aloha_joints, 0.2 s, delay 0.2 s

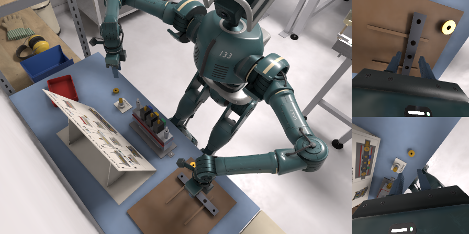R joints 104 65 -93 118 -80 96 -80, 390 -272 158, 1 0 -100, -72 -69 -1, 36. L joints 104 58 -115 102 -86 76 -48, 455 305 47, 0 1 -100, -100 0 0, 47. Torso joints 369. Base. Camera 759 438 984, -41 -38 -83, -74 67 6
[1.809, 1.018, -2.005, 1.788, -1.502, 1.325, -0.834, 0.43, 1.823, 1.130, -1.621, 2.062, -1.398, 1.669, -1.400, 0.33, 0.369, 0.000, 0.000, 0.000]

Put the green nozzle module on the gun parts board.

[1.911, 0.908, -1.919, 1.861, -1.396, 1.449, -0.665, 0.57, 1.822, 1.131, -1.622, 2.063, -1.400, 1.668, -1.400, 0.33, 0.370, 0.000, 0.000, 0.000]
